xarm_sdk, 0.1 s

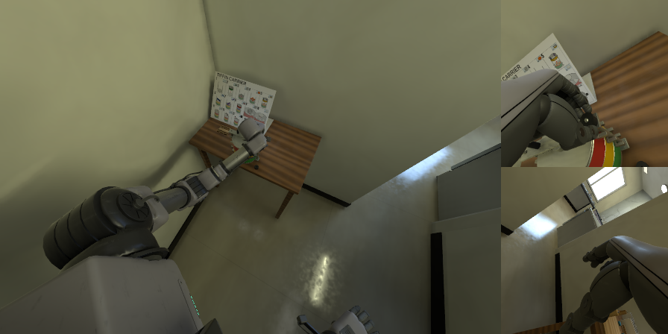R 362 -267 156, 25 -40 -88, 96 2 27, 96, tips 15 -12 123, 26 105 124, 5 106 125, -16 106 122, -40 102 103. L 551 490 198, 4 3 -100, -79 -61 -5, 21, tips 17 -29 124, 22 -65 125, 5 -64 125, -12 -43 56, -28 -40 51. Base. Head 55 60. Camera 198 55 883, 28 41 -87, 82 -57 0
right.set_servo_cartesian([361.5, -267.0, 155.7, 162.9, 23.1, 84.1])
right.set_gripper_position(850)
right.move_thumb(15.0, -12.1, 123.1)
right.move_index(25.9, 105.4, 124.4)
right.move_middle(5.0, 106.3, 125.3)
right.move_ring(-16.1, 106.2, 121.7)
right.move_little(-39.7, 102.0, 103.2)
left.set_servo_cartesian([551.1, 490.4, 198.4, -177.2, -0.2, -52.1])
left.set_gripper_position(182)
left.move_thumb(16.9, -28.8, 124.1)
left.move_index(22.0, -64.6, 125.3)
left.move_middle(5.0, -64.1, 125.4)
left.move_ring(-11.7, -42.6, 56.3)
left.move_little(-27.7, -40.0, 51.3)
base.move(0.0, 0.0, 0.0)
head.move(55.4, 60.1)

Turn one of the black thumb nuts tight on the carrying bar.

right.set_servo_cartesian([361.8, -266.9, 155.7, 162.9, 23.1, 84.1])
right.move_thumb(15.0, -12.0, 123.1)
left.set_servo_cartesian([551.1, 490.4, 201.4, -177.2, -0.2, -52.2])
left.set_gripper_position(176)
left.move_thumb(17.1, -30.0, 123.2)
left.move_index(22.0, -65.6, 124.3)
left.move_middle(5.0, -64.3, 124.4)
left.move_ring(-11.6, -42.6, 56.2)
left.move_little(-27.5, -40.0, 51.2)
base.move(0.1, 0.0, 0.0)
